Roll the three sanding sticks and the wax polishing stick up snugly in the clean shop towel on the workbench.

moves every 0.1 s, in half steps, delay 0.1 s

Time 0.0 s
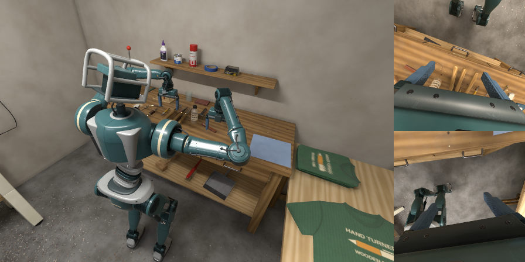C536 R535643454500600501595500468110e549621388 L461647519501600500405501532110e385596521

hold
B500501498
B501504491
B503509482
B504513474
B505517465
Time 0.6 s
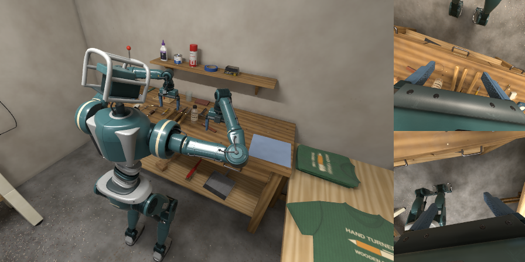C536 R534643451500600501593500463110e545621384 L462647519501600500407501536110e387596525

B506521457
B508525451
B509528445
B510530438
B511532433
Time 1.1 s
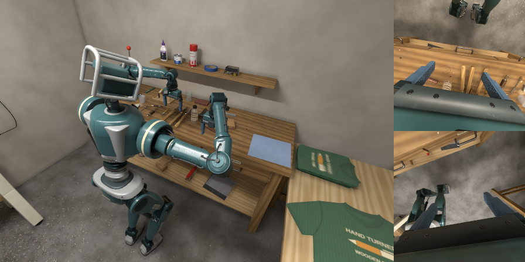C536 R527643439500600501585500448110e529621373 L468647519501600500414501551110e394596535

B512534429
B512536426
B513537424
B513538422
B513537424
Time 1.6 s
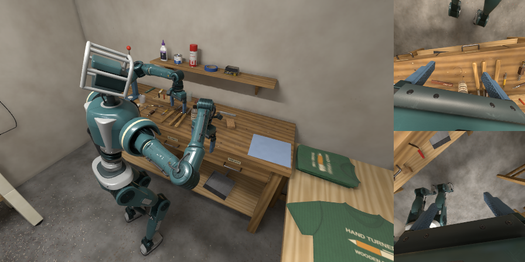C536 R512643423501600501568500427110e497621358 L477646515501600500432501573110e410596551

B512536425
B512535428
B512534430
B511531435
B509529440
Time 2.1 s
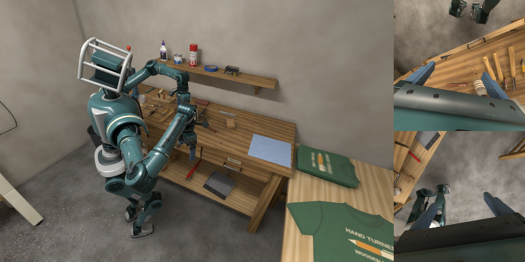C536 R494643411501600500546500411110e461621353 L485647509500600499454501589110e430596562

B508526446
B507524452
B506520459
B505516468
B504512476
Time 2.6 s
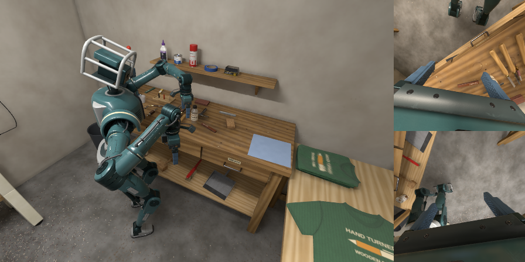C536 R480643406501600500528500404110e435621356 L489647504500600499471501596110e446596567

B502508485
B501503493
hold
hold
hold
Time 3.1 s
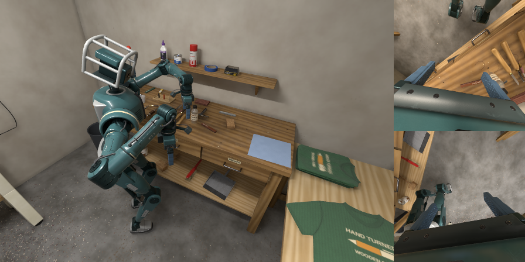C536 R477643405501600500525500403110e429621357 L490647503500600499475501597110e451596567

hold
L488506530499482502460
L472514560497460505460
L460522590496442507460
L454526607496432509460
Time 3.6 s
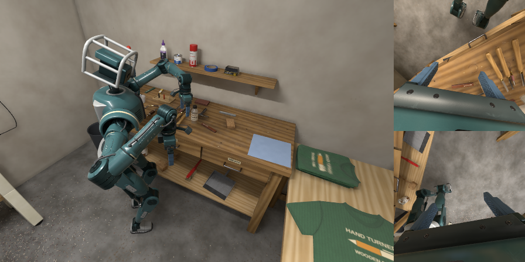C536 R477643405501600500525500403110e429621357 L486649511498600498457501590091e448596574

L450528614494426508460e426510609
L450528614494424508466e413512604
L450526614492426507500e405522598
L452526610492426507500
L454526611491426505500
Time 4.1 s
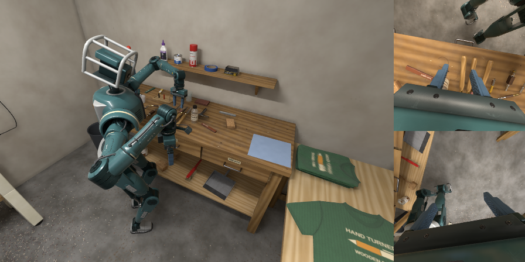C536 R477643405501600500525500403110e429622357 L472657545496599487406501535044e422602606

L454526611492426503500
L455526614490426502500
L457528613491426500500
L457528615492426498500
L457528615492426498500
